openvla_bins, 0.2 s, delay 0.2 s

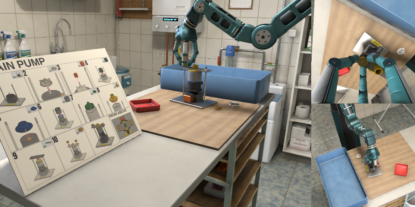R 127 -176 1271, -2 96 29, 79 19 -58, 24, tips 0 -20 153, 17 10 153, -18 11 152. Base. Camera 371, 2 -96 -29

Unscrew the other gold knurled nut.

128 128 128 128 128 128 54 128 126 129 130 129 129 125 129 128 128 128 128
